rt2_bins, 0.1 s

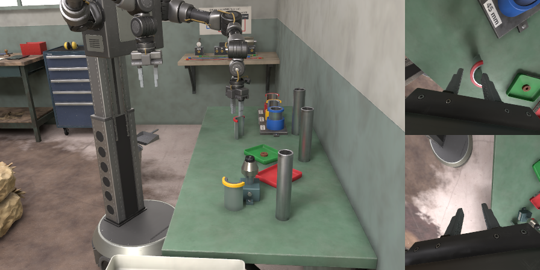R 451 -261 330, 0 0 -100, 76 65 0, 42. L 569 167 117, 0 0 -100, 95 -31 0, 42. Base. Camera 1444 -1229 646, -57 74 -36, 80 60 -4

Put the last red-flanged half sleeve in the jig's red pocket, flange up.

0 128 128 128 128 128 128 158 128 127 122 128 128 128 158 128 128 128
